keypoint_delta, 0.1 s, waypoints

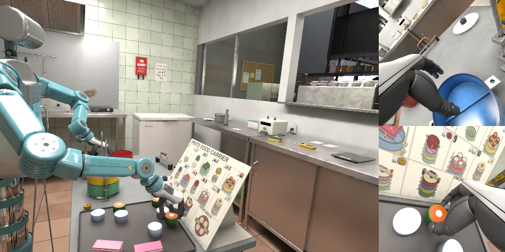R -35 455 747, 1 98 19, 100 0 -5, 27, tips 15 17 124, 15 74 125, 6 44 69. L -457 416 1174, 4 100 3, -88 5 -48, 81, tips 15 1 124, 21 -95 125, 4 -95 125. Base. Camera 1279, 1 16 99, 100 -6 0

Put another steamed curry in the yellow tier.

R491462508514500499484500501t501511498i501489498m500500498 L500499500497500497505500501t500500500i500500500m500500500 B500500500
